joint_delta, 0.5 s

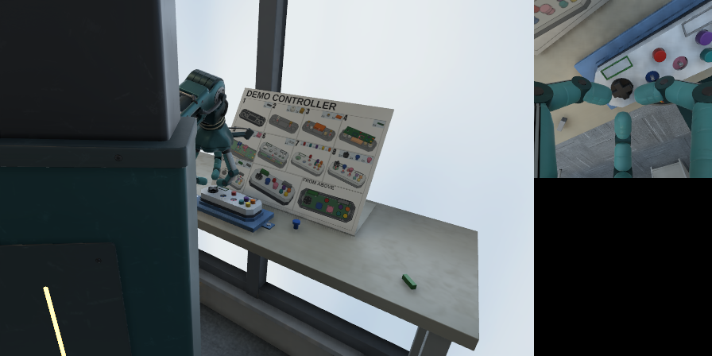R joints 35 -15 132 15 -80 158, 308 -126 61, 0 0 -100, -98 20 0, 27, tips 0 -22 136, 19 11 136, -19 11 137. Torso joints 660. Base. Camera -400 -141 376, 91 -15 -38, -14 -99 6

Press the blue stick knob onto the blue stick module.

R740564485662350277496t500502501i499500500m502499500
